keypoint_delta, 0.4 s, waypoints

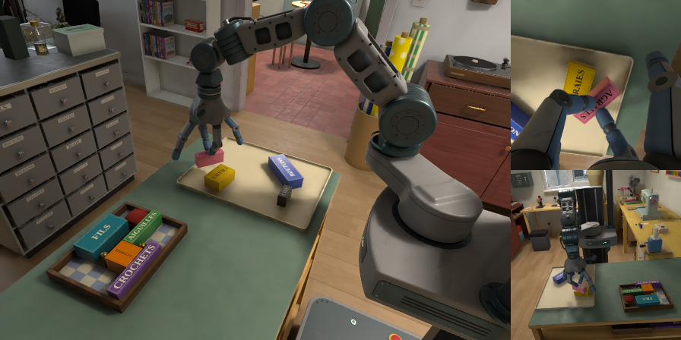R -91 494 785, 0 100 0, -51 0 86, 7, tips 0 -14 156, 100 0 155, 0 13 157, -99 0 155. Base. Camera 605, 5 58 81, 100 -8 0

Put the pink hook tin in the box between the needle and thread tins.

R441500399500499509500499491t500512493i499500501m500480488r501500500 B500500500
